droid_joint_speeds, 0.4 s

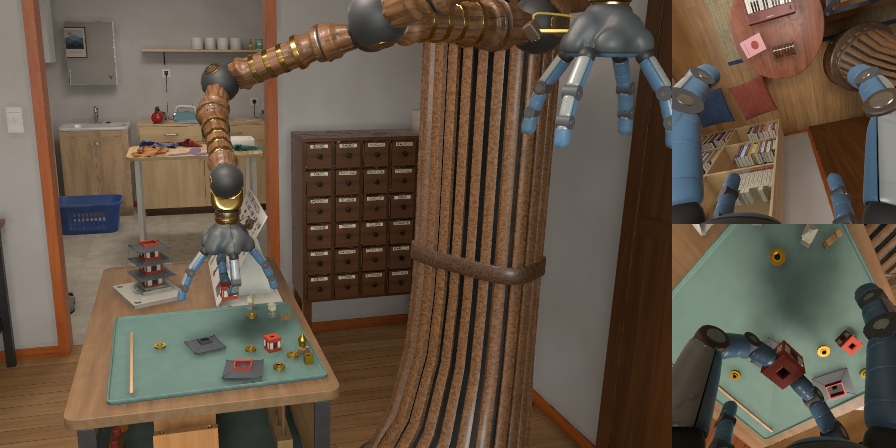R joints 60 74 -127 107 60 -65 -6, 519 -308 138, -2 -5 -100, 39 92 -6, 32, tips 0 -26 161, 117 0 177, 0 25 161, -117 0 176. L joints -15 88 74 118 -96 -105 -13, 472 563 607, 0 0 -100, 0 -100 0, 195, tips 0 110 179, 110 0 179, 0 -110 179, -110 0 179. Torso joints 601. Base. Camera 1467 983 721, -69 -67 -25, -70 72 1

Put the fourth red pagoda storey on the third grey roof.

[0.33, 0.25, -0.05, -0.04, 0.20, 0.20, -0.55, 0.92, 0.000, 0.000, 0.000, 0.000, 0.000, 0.000, 0.000, 0.000, 0.000, 0.000, 0.000, 0.000, 0.00, 0.00, 0.00, 0.00, 0.00, 0.00, 0.00, 0.00, 0.000, 0.000, 0.000, 0.000, 0.000, 0.000, 0.000, 0.000, 0.000, 0.000, 0.000, 0.000, -0.002, 0.000, 0.000, 0.000]
